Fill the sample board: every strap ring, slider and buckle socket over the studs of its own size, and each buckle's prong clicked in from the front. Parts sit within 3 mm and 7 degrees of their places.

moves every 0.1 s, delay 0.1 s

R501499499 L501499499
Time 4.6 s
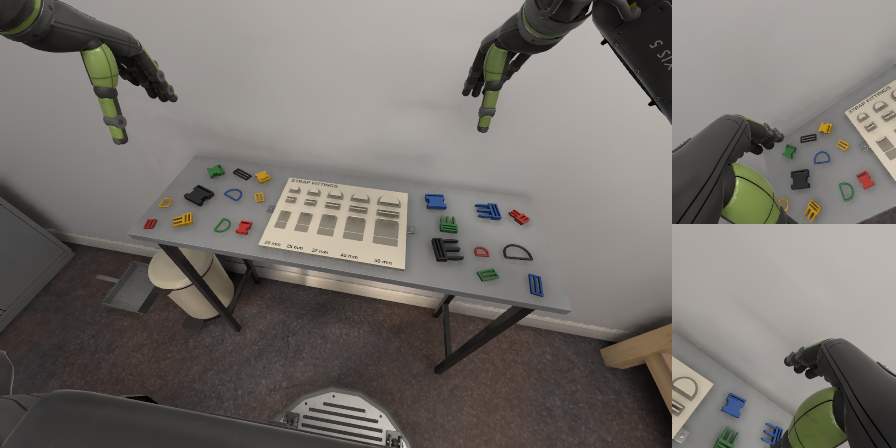C550 R557552359500600500516500599096t515488623i521606624m504606625r487607622l472604602e603542290 L431548346500600501484501401096t515512623i521394624m504394625r487393622l472396602e376543284 E509550

B503504499
B511514496
B521526492
B528535489
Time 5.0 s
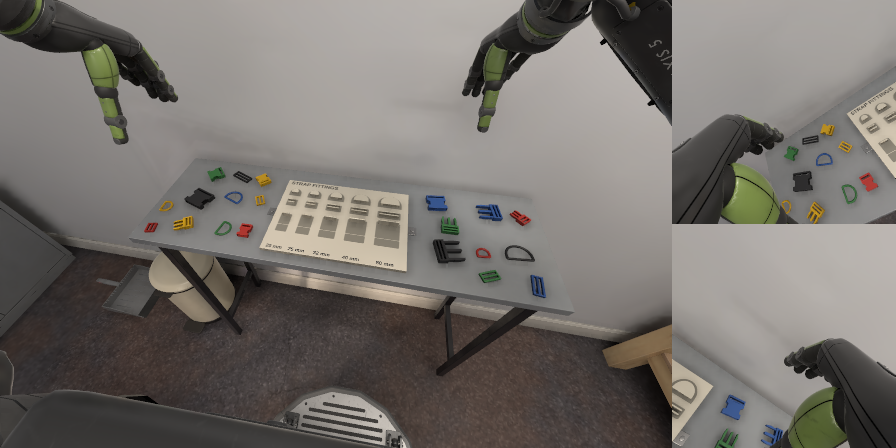C550 R557552360499600501516499599096t515488623i521606624m504606625r487607622l472604602e602542291 L431547347500600501484501401096t515512623i521394624m504394625r487393622l472396602e375543284 E509550

R494501505 L494503505 B531539489
B530537489
B523528491
B513517495
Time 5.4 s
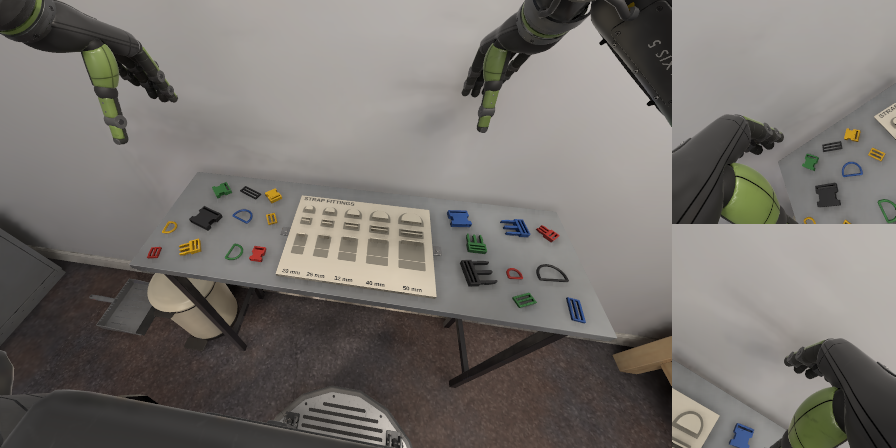C551 R558553359501600500516500599096t515488623i521606624m504606625r487607622l472604602e606542287 L431549346501600500484500401096t515512623i521394624m504394625r487393622l472396602e379543280 E509550

hold
hold
hold
hold
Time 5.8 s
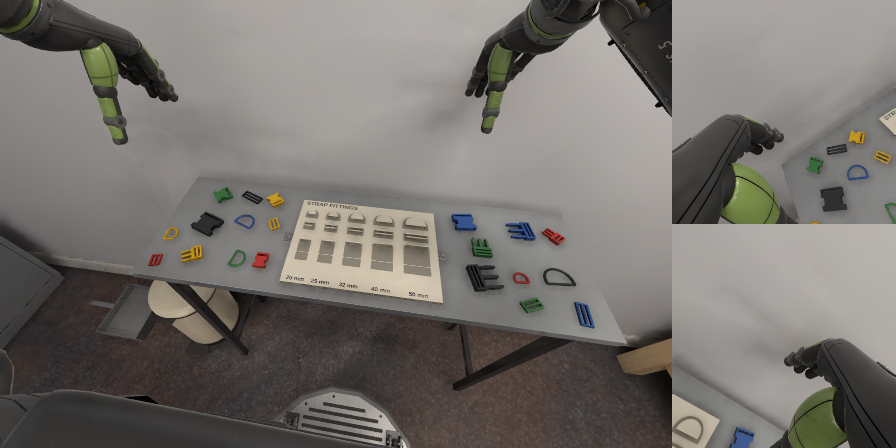C550 R558552359500600501516499599096t515488623i521606624m504606625r487607622l472604602e603542290 L432547346500600501484501401096t515512623i521394624m504394625r487393622l472396602e375543285 E509550

hold
hold
hold
hold
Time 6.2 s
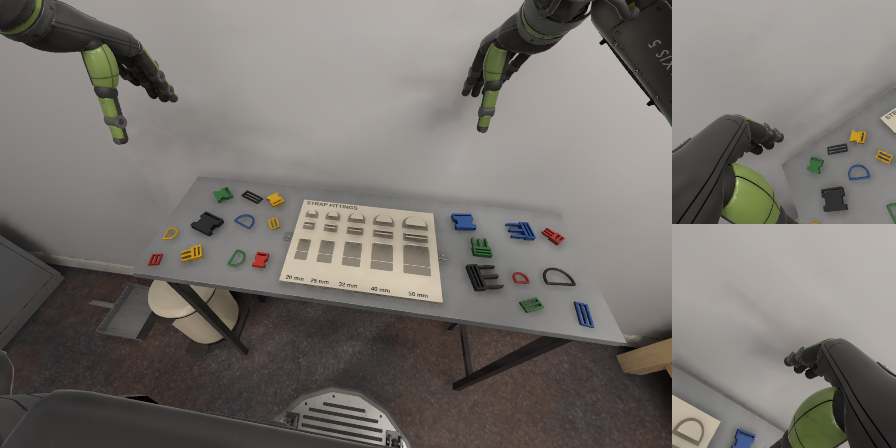C550 R557553359500600500516500599096t515488623i521606624m504606625r487607622l472604602e603542290 L431549346500600500484500401096t515512623i521394624m504394625r487393622l472396602e376543283 E509550

hold
hold
R500498500 L500497500
R500491500e499492501 L500491500e500492501
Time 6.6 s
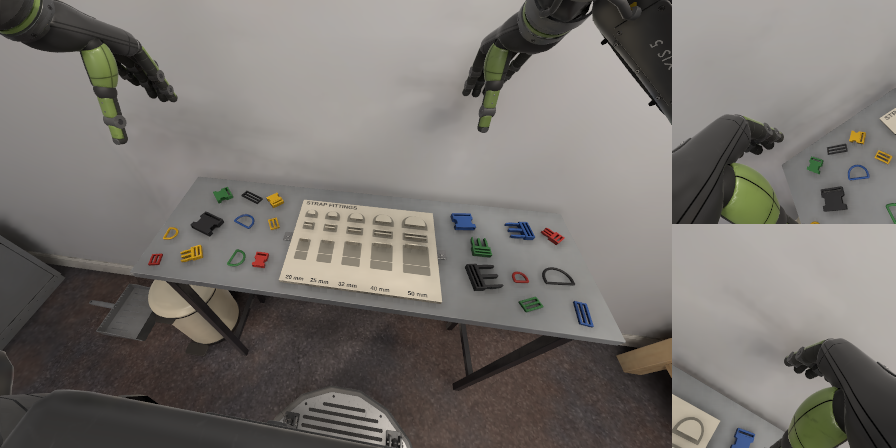C550 R557552359500600500516500599096t515488623i521606624m504606625r487607622l472604602e603542290 L431548346500600500484500401096t515512623i521394624m504394625r487393622l472396602e376543284 E509550

R501482499e500483500 L501482499e500483500
R501476498e500478500 L502476498e501478501
R501476498e499478500 L501475498e501479502
R501476498e499478501 L501476498e501479502
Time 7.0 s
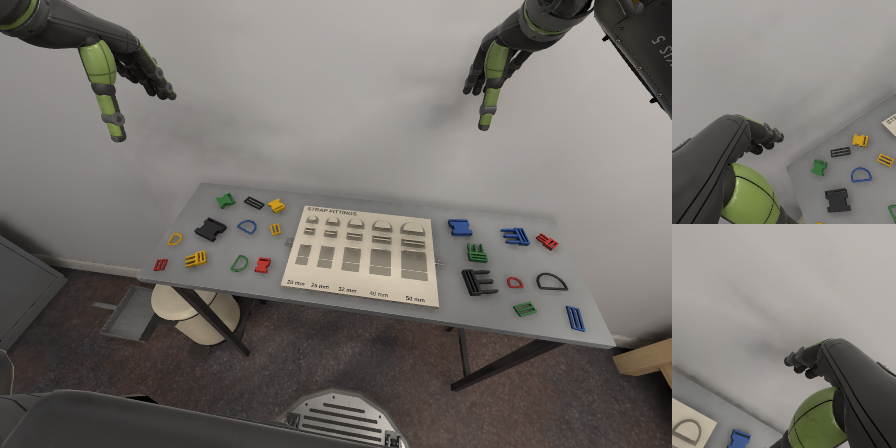C550 R557551359500600500516500599096t515488623i521606624m504606625r487607622l472604602e603541290 L431547346500600501484501401096t515512623i521394624m504394625r487393622l472396602e376542284 E509550

R501482499e500482500 L501482498e499481499
R501491499e501489500 L501491499e499487498
hold
hold
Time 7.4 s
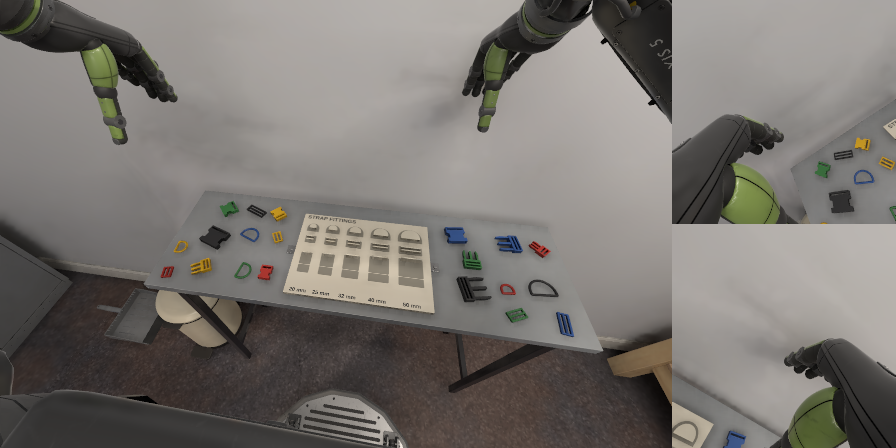C550 R557553359500600500516500599096t515488623i521606624m504606625r487607622l472604602e603542290 L431549346500600500484500401096t515512623i521394624m504394625r487393622l472396602e376543283 E509550

L501498498
hold
hold
E490508
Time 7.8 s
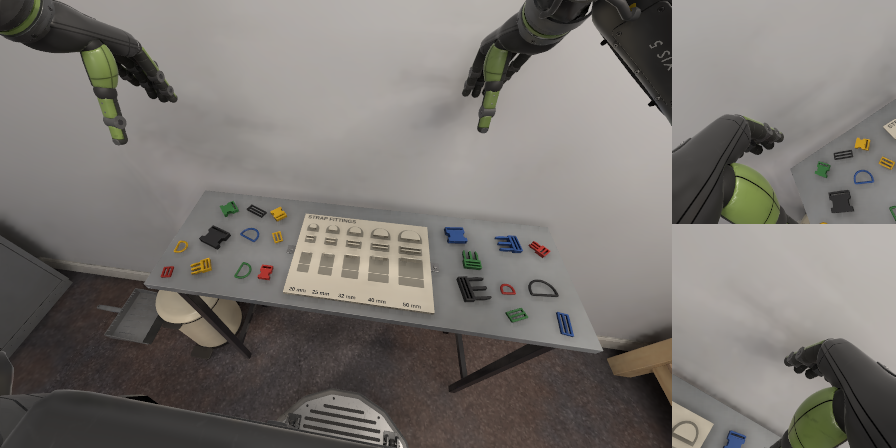C550 R557553359500600500516500599096t515488623i521606624m504606625r487607622l472604602e603542290 L431548346500600500484500401096t515512623i521394624m504394625r487393622l472396602e376543283 E509550

E474521
E463530
E468526
hold
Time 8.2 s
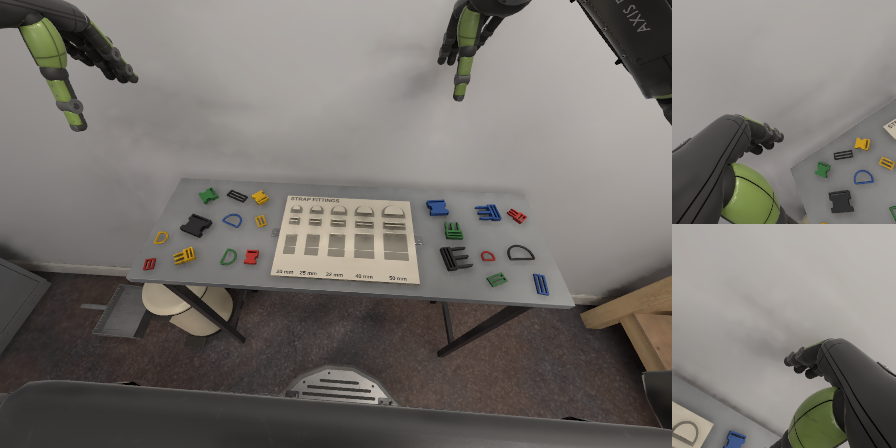C555 R544551366500600500505500600096t515488623i521606624m504606625r487607622l472604602e597541302 L420547340500600500495500400096t515512623i521394624m504394625r487393622l472396602e371542271 E503555

hold
hold
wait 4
Li499500500m500504500
Li498500500m500524497r500516501l500505502
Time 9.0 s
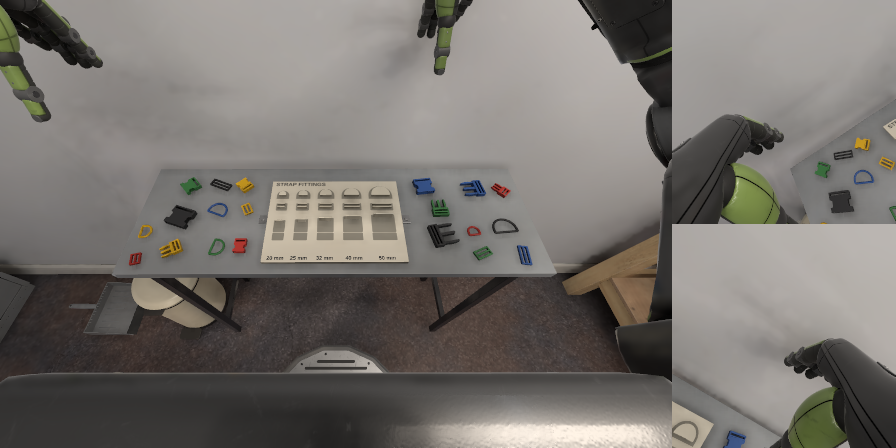C557 R538551368500600500500500600096t515488623i521606624m504606625r487607622l472604602e593540307 L415546337500600500499500400096t515512623i521394624m504394625r487393622l472396602e370541266 E500557

Li496500500m501551480r500543492l502529507
Li495500500m502555456r502562465l506558491
Lm502535456r503549448l507559464
Lm501513473r503523457l505534455
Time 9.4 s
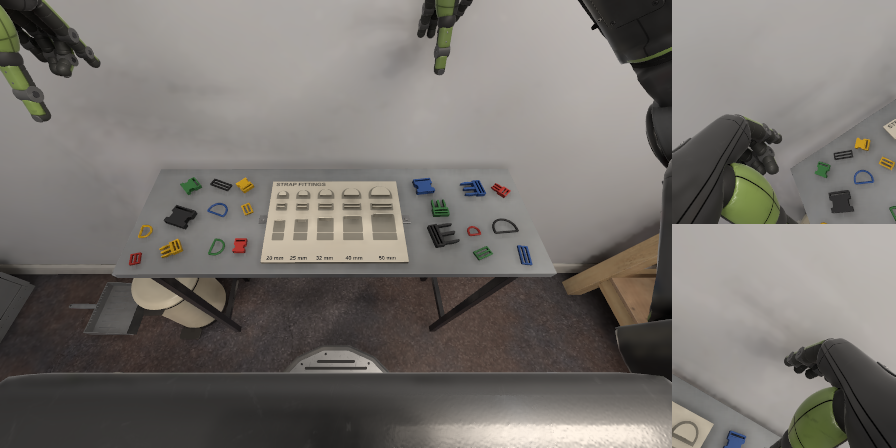C557 R538551368500600500500500600096t515488623i521606624m504606625r487607622l472604602e593540307 L415546337500600500499500400074t515512623i516395624m505451595r488449602l475441604e370541266 E500557

Lr501504479l501507468
Lm500501495l500499486
Lr500500496l500500494
Ri499500500m500496500
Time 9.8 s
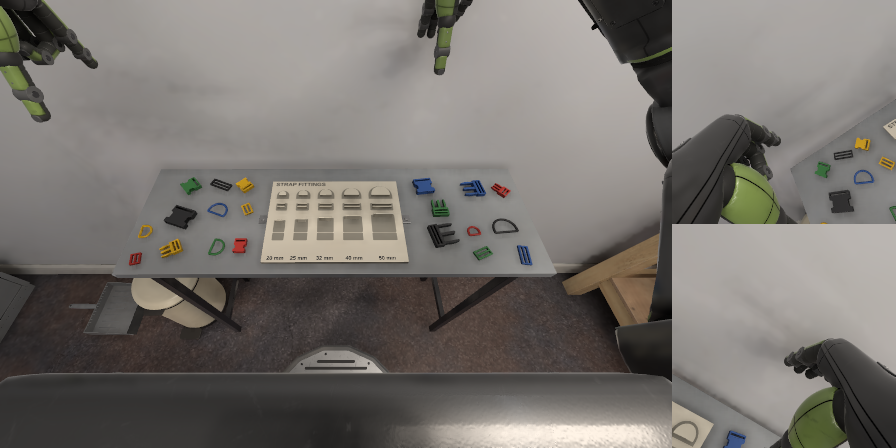C557 R538551368500600500500500600096t515488623i521606624m504606625r487607622l472604602e593540307 L415546337500600500499500400071t515512623i515396624m506456576r490460569l479461562e370541266 E500557

Ri497500500m500476497r500484501l500495502
Ri496500500m501449480r500456492l502471507
Ri495500500m502445456r502438465l506442491
Rm502465456r503451448l507441464
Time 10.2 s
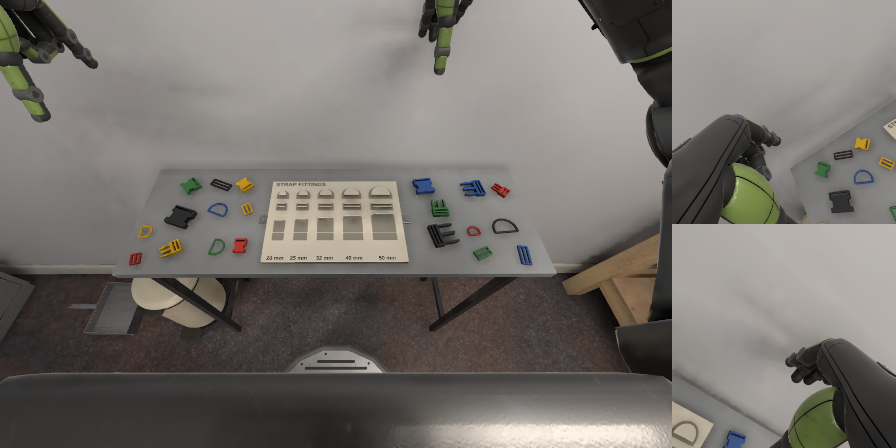C557 R538551368500600500500500600090t515488623i518606624m504580621r487588622l472595606e593540307 L415546337500600500499500400071t515512623i515396624m506456575r490460567l478461560e370541266 E500557

Rm501487472r503477457l505466455
Rr501496479l501493468
Rm500499495l500501486
Rr500501496l500500494
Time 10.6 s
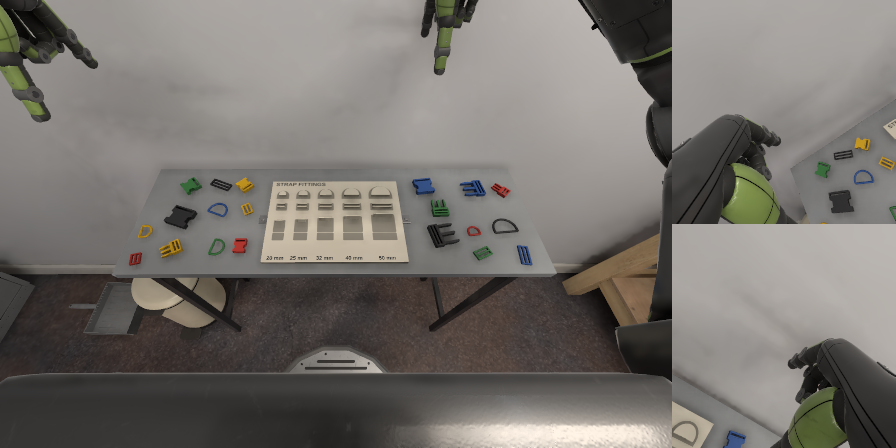C557 R538550368500600500501500600072t515488623i515605624m506544578r490539570l478539565e593540307 L415546337500600500499500400071t515512623i515396624m506456575r490460567l478461560e370541266 E500557

hold
Rr500500498
Rr500500499
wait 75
R499500498500500501500
R496502497499499504500
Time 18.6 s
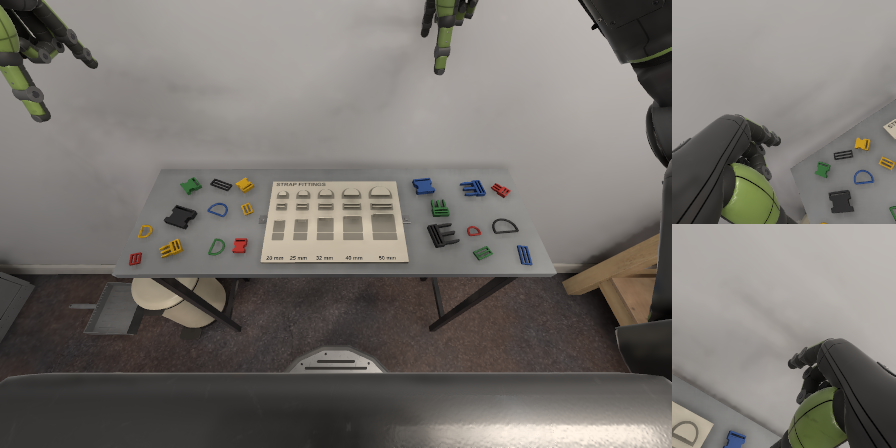C557 R538550368500600500500500600072t515488623i515605624m506544574r490540566l478539560e593540307 L415546337500600500499500400071t515512623i515396624m506456575r490460567l478461560e370541266 E500557

R492505496498499508500
R488508495497499511500e503507499
R483510492495498515500e506509497
R478511489493498519500e506512497
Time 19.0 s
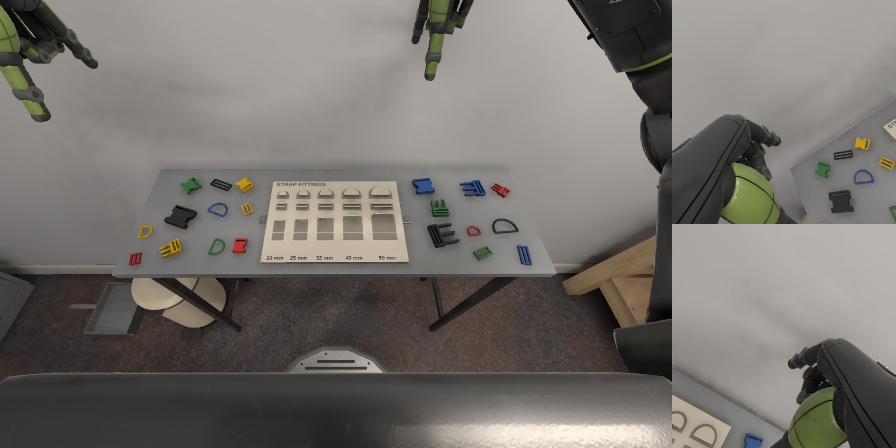C557 R532554367487599496498503600072t515488623i515605624m506544574r490540566l478539560e595544306 L415546337500600500499500400071t515512623i515396624m506456575r490460567l478461560e370541266 E500557

R474510485491499523500e506515497
R472507482489500527500e508519495
R471504479486501531500e510522493
R471499476482502534500e510522492
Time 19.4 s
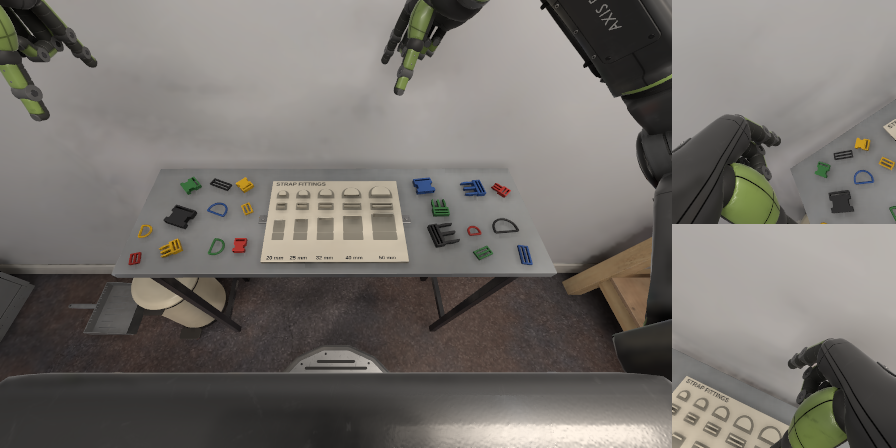C557 R521557361458589485494514599072t515488623i515605624m506544574r490540566l478539560e597549305 L415546337500600500499500400071t515512623i515396624m506456575r490460567l478461560e370541266 E500557

R473492475479503536500e510523491
R476485474475505538500e511523489
R482478476470506540500e513523486
R490471479466507542500e513524484
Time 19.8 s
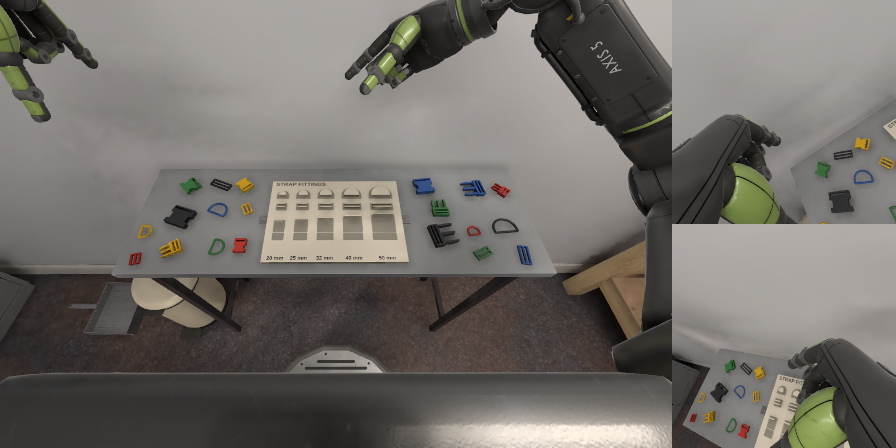C557 R505551349415539465483542589072t515488623i515605624m506544574r490540566l478539560e603561299 L415546337500600500499500400071t515512623i515396624m506456575r490460567l478461560e370541266 E500557

R499467485462508542500e513525482
R509465492458508542500e513524480
R519467501453508542500e513524478
R529472510450508542500e512523477
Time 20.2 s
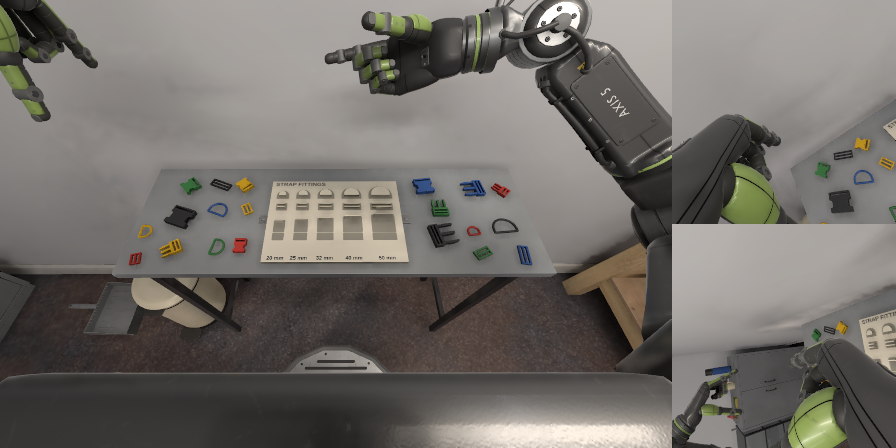C557 R504536344408471472460566564072t515488623i515605624m506544574r490540566l478539560e608568293 L415546337500600501499501400071t515512623i515396624m506456575r490460567l478461560e370541266 E500557

R536481518448508542500e512520476
R542493524447507541500e512518474
R547506527445507540500
R548521528444507540500
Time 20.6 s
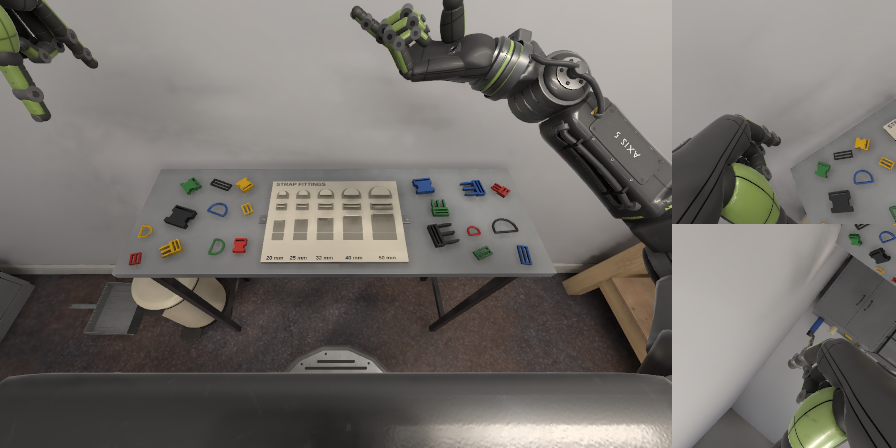C557 R523527355452420537418556513072t515488623i515605624m506544574r490540566l478539560e615578279 L415546337500600501499501400071t515512623i515396624m506456575r490460567l478461560e370541266 E500557

R546536525445507539500
R543548520446508537500
R538558512447509535500
R532565502448509533500e508505476
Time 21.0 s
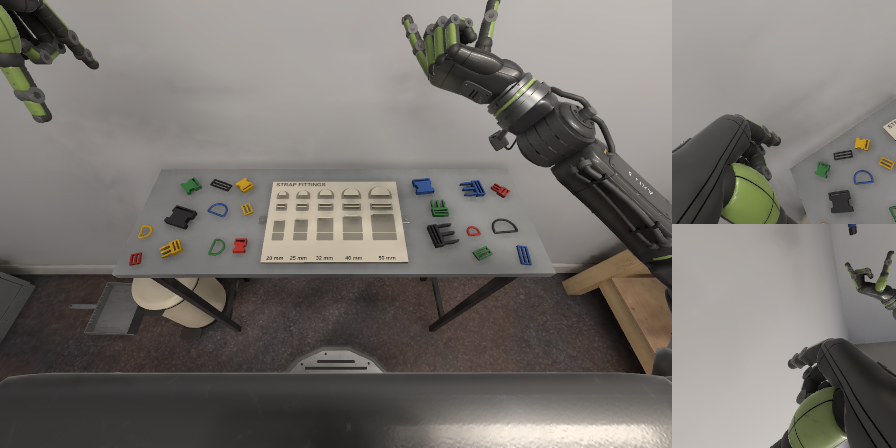C557 R545546368497463593400502498072t515488623i515605624m506544574r490540566l478539560e620581268 L415547337500600500499500400071t515512623i515396624m506456575r490460567l478461560e370541266 E500557

R526570492450510531500e507504477
R520571482451512528500e508500479
R516567474453513525500e507498482
R511562466456512522500e507496482
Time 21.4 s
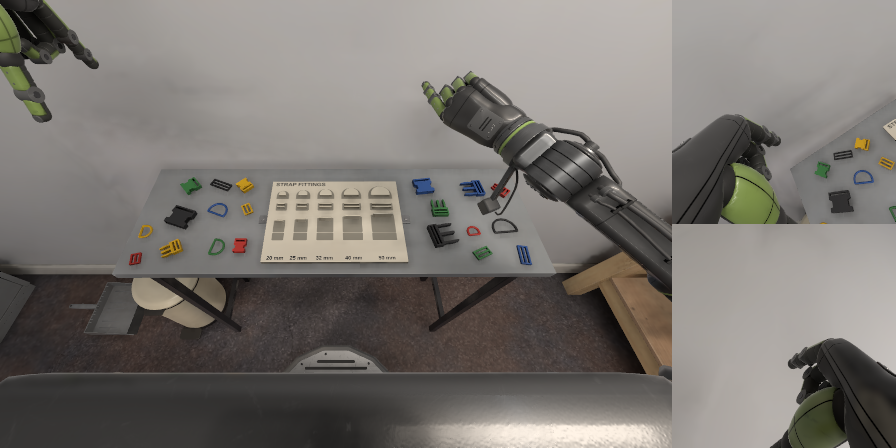C557 R555576365512531594408467523072t515488623i515605624m506544574r490540566l478539560e622581260 L415546337500600500499500400071t515512623i515396624m506456575r490460567l478461560e369541267 E500557

R508557460459512519500e506495484
R505549456462512515500e506494486
R502541455465511512500e505495489
R502533457469511510500e504494490
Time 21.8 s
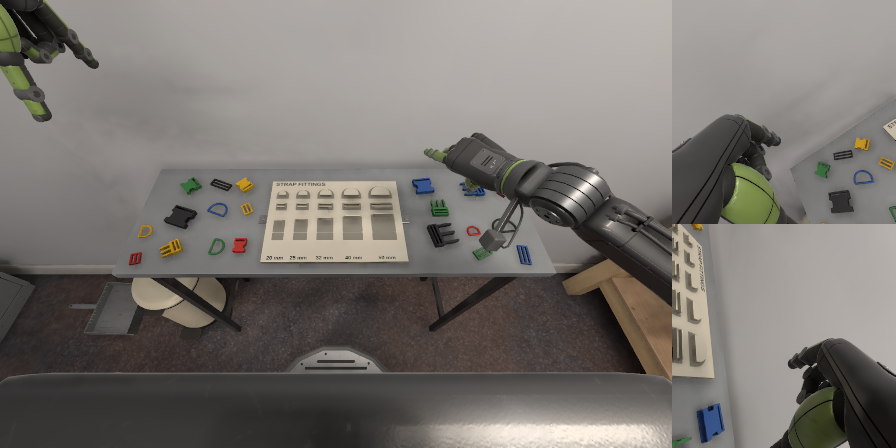C557 R559606345508586550428470563072t515488623i515605624m506544574r490540566l478539560e626579252 L415546337500600500499500400071t515512623i515396624m506456575r490460567l478461560e370541267 E500557

R501527460473509507500e503495492
R501520464477507505500e503495494
R500515469481506504500e502497495
R500511475485505502500
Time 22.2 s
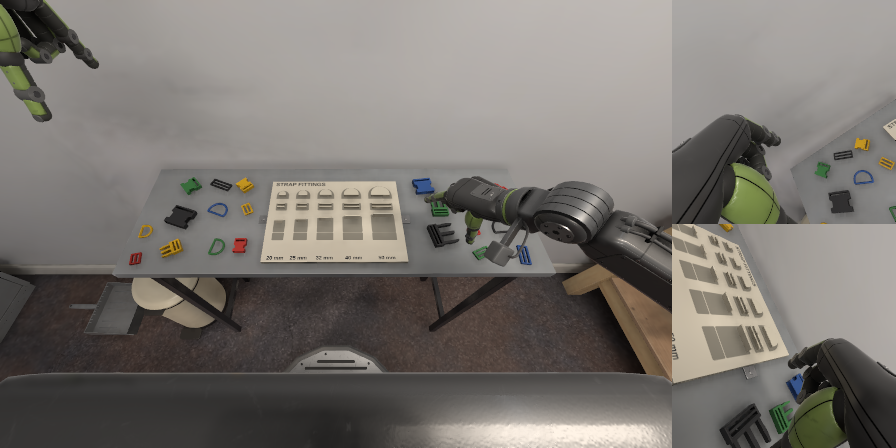C557 R559617328502599517439488578072t515488623i515605624m506544574r490540566l478539560e627577249 L415546337500600500499500400071t515512623i515396624m506456575r490460567l478461560e370541267 E500557

R500506483490504501500
R500503490494502501500
hold
R501500499
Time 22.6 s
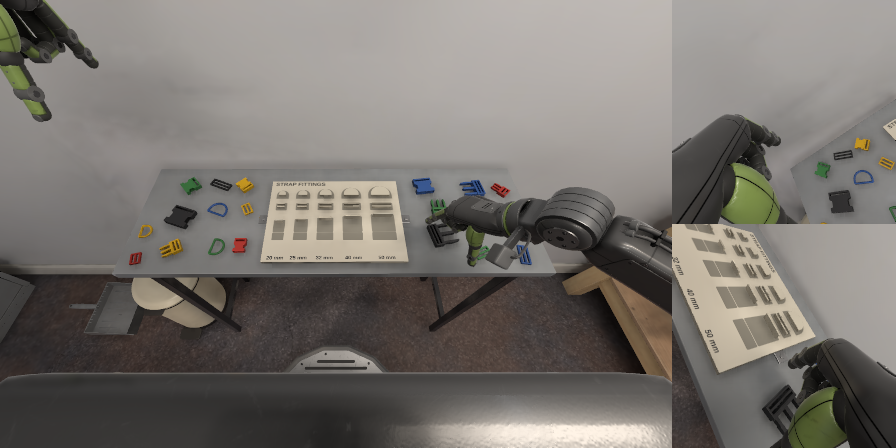C557 R558620320500600501444500583072t515488623i515605624m506544574r490540566l478539560e627576248 L415546337500600501499501400071t515512623i515396624m506456575r490460567l478461560e370541267 E500557

hold
R500499499
hold
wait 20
R500504506500505500500t500510502i500484502 L499505500500501500500t500490501i500511501
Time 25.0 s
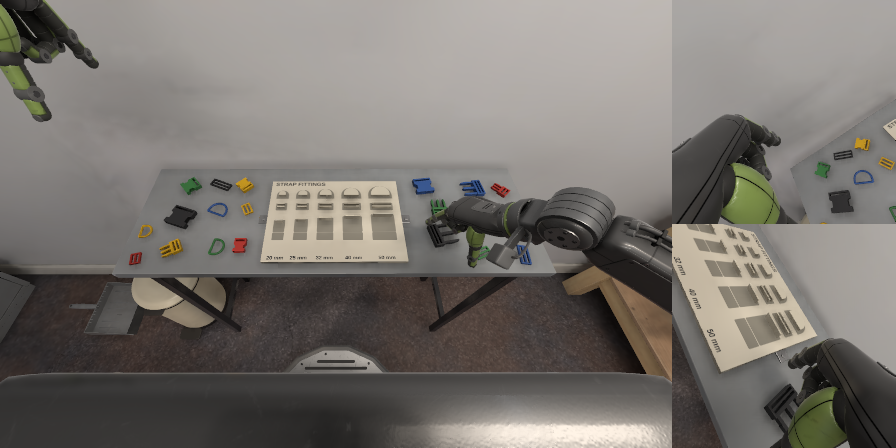C557 R558620320500600500444500583072t515488623i515605624m506544574r490540566l478539560e628576248 L415546337500600500499500400071t515512623i515396624m506456575r490460567l478461560e370541267 E500557

R500509514500511500500t500512502 L498513501500502500500t500488501i500512501
R500516524500519500500t500512501i500492501 L496526503500503500500t500486501i500513501
R501521531500525500500t500509500i500497500 L494537505500504500500t500488500i500504500
R500519527500522499500t500508501i500490500m500500499r500500499l501500499 L492551507500506500500t500488501i500511501m500500499r500499499l501500499
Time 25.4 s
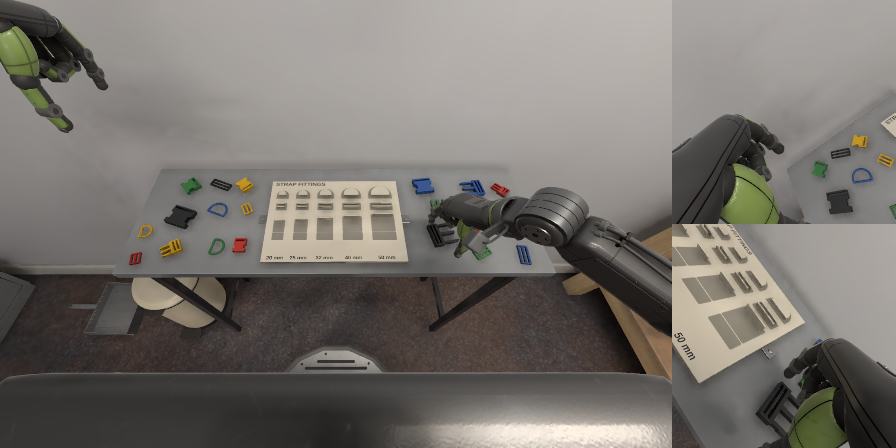C557 R559626328499600500463500593053t515500625i515592626m506544574r490540566l478539560e623585251 L414555338500600500495500400051t515499624i515409626m506456575r490460567l478461560e368543264 E500557

R500512518501516499500t500502500i500497500m500499500l501500500 L491562508500507500500t500496500i500503500m500501500l501500500
R500505508501508499500t500512500i500489500m500500499l500500499 L490567508500507499500t500499500
Rt501527497i502477498m500500497r500500497l500500498 L490568508500507499500t500492499i500504499m500500499
Rt500499500i500499500m501500500r499500500l500500501 L490568508501507500500t501476497i501521498m500500497r500500497l500500498
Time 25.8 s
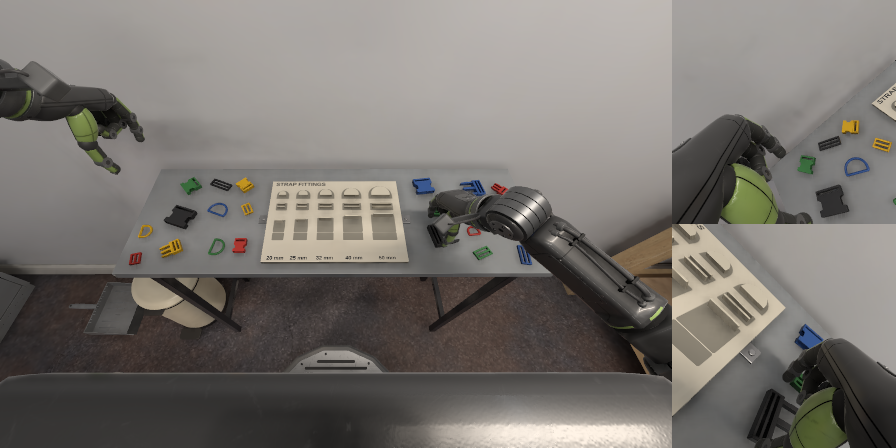C557 R559631334500600500482500598038t515510625i515582626m506544574r490540566l479539559e615595255 L410583342500600499485499401042t515492625i515414626m506457574r490459566l479461559e366548255 E500557

Rt500489499i500512499m500500501r500500501 L491568509501508500500t500495500i500505500m500499500r499500500l499500500
Ri499518500 L490568509501508500500t500509500i500493500m500500501r500500501l500500501
L490565509501507500500t499516501i499486500
L492556508501506500500r500500501
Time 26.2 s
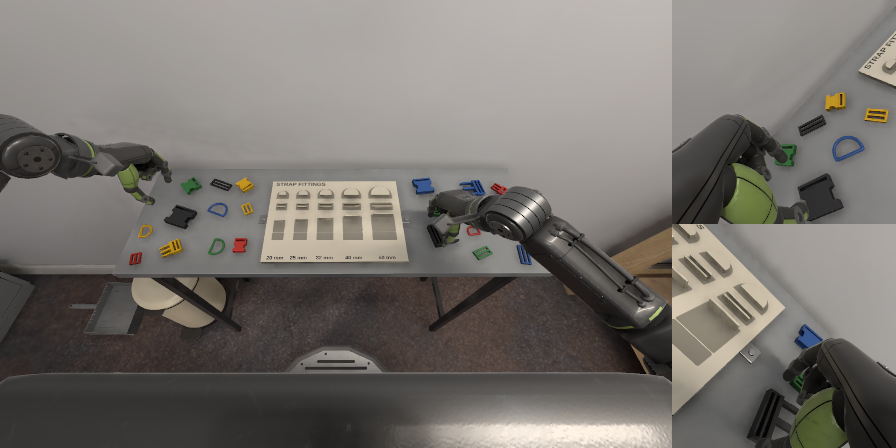C557 R559631334500600500482500598046t515505624i515588625m506544574r490540566l479539560e615595255 L405616347500600499472499404037t515489624i515416626m506456574r490459566l479461560e366554255 E500557

Ri500501500 L493544507501505500500e504510514
L496529505500503500500
L498516503501502501500
R501500499 L499507500
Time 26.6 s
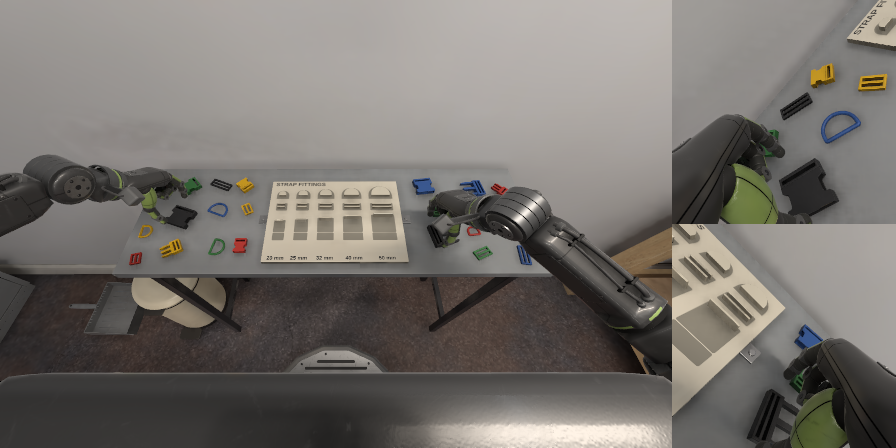C557 R559631334500600500482500598047t515504624i515589625m506544574r490540566l479539560e615595255 L403631349500600499467499406042t515493624i515414625m506457574r490460566l479461560e368558259 E500557

hold
L500499499500500500500
hold
hold
